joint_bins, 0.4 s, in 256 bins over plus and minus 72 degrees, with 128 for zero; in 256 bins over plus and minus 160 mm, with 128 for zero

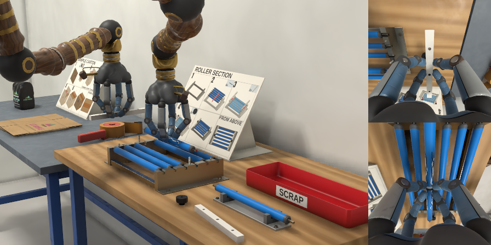R joints 0 56 -96 65 60 -72 -63, 613 160 113, 1 0 -100, -71 71 -1, 23, tips 0 -22 177, 20 2 177, 2 21 177, -20 -3 176. L joints 28 11 -5 94 1 -104 -68, 572 460 141, 0 0 -100, -71 70 0, 26, tips 0 22 177, 23 0 177, 1 -23 177, -22 0 177. Torso joints 668. Base. Camera -309 -1430 582, 51 83 -23, 85 -53 -2

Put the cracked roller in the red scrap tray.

144 131 127 144 128 120 126 11 128 131 126 124 127 125 128 123 125 131 128 125 128 128 128 128 128 128 128 14 128 128 128 128 128 128 128 128 128 128 128 128 128 128 128 128
